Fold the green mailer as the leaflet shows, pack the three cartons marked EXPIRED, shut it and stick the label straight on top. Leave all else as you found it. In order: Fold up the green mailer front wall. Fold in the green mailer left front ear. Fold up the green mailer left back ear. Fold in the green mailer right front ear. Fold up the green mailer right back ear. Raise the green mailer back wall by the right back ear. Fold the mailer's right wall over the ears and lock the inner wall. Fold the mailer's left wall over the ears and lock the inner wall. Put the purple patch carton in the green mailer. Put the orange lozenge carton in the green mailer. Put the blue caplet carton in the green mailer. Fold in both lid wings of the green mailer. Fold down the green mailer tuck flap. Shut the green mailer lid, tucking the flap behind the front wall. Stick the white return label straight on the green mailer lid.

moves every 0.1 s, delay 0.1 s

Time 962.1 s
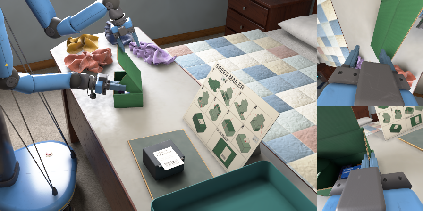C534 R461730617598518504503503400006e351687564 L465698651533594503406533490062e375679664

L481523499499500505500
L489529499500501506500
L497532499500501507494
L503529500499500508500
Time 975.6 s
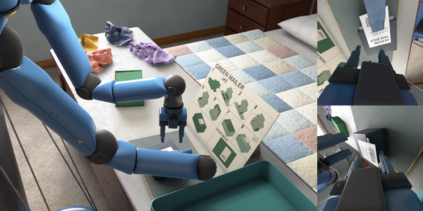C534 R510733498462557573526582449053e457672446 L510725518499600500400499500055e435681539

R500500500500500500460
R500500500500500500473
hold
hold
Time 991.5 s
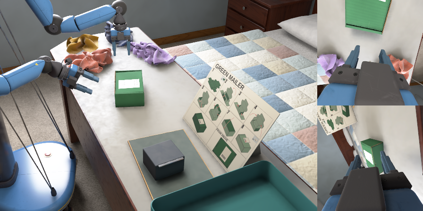C534 R427725610586550507450587495060e336682539 L451722682502599486400501490060e373680677

hold
hold
hold
hold
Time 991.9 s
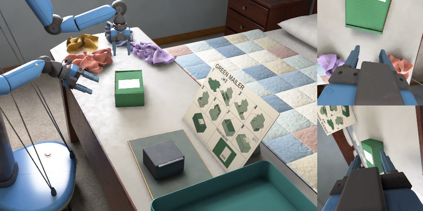C534 R427725610586550507450587495060e336682539 L451722682502599486400501490060e373680677

hold
hold
hold
hold
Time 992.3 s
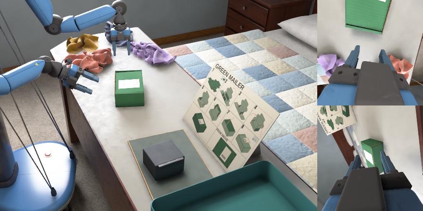C534 R427725610586550507450587495060e336682539 L451722682502599486400501490060e373680677

done
